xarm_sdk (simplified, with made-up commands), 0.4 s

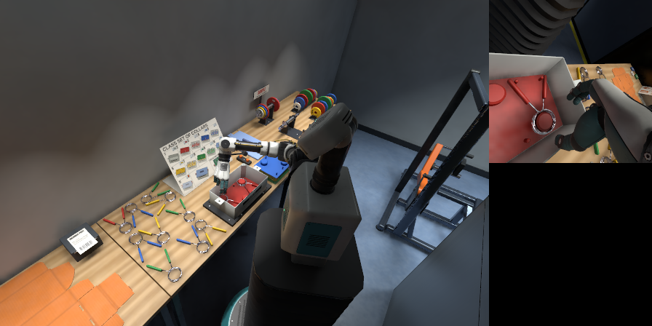R 347 -410 119, 12 3 -99, -14 99 1, 66, tips 15 7 124, 24 87 125, 6 87 125, -10 40 64, -22 40 57. Base. Camera 167 515 1099, 6 -75 -65, -99 -13 5
arm.set_servo_cartesian([347.1, -409.8, 119.0, 179.3, 7.3, -172.0])
arm.set_gripper_position(580)
arm.move_thumb(14.6, 6.5, 124.4)
arm.move_index(24.2, 87.1, 125.3)
arm.move_middle(6.2, 86.9, 125.5)
arm.move_ring(-10.2, 40.3, 64.4)
arm.move_little(-21.8, 39.6, 57.2)
base.move(0.0, 0.0, 0.0)

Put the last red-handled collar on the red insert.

arm.set_servo_cartesian([346.4, -408.2, 160.8, 178.9, 7.3, -172.1])
arm.set_gripper_position(574)
arm.move_thumb(14.6, 6.3, 124.4)
arm.move_index(24.2, 87.0, 125.3)
arm.move_middle(6.2, 87.2, 125.7)
arm.move_ring(-10.2, 40.5, 65.7)
arm.move_little(-21.8, 39.6, 59.2)
base.move(-0.1, 0.0, 0.0)
